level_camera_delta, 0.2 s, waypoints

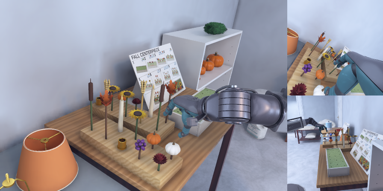R 129 380 629, -18 93 32, -44 -37 82, 70, tips 15 5 122, 24 90 123, 6 90 123, -9 31 79, -19 32 71. Base. Camera 579, 4 42 90, 100 -9 0

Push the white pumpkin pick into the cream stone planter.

R511534512501504501500t500500499i500500500m501500500r500500500l500500500
